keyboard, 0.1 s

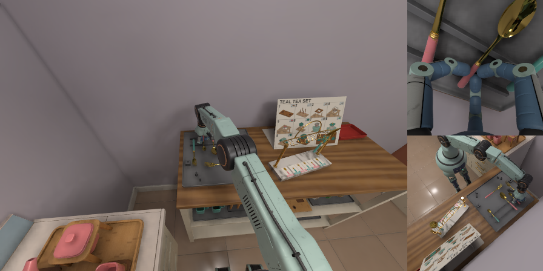R -6 658 648, -1 99 14, -100 0 -7, 9, tips 0 -16 133, 10 6 133, -8 5 133. Base. Head -3 44. Camera 673, 0 69 72, 100 0 0

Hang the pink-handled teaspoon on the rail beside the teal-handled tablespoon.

> x1
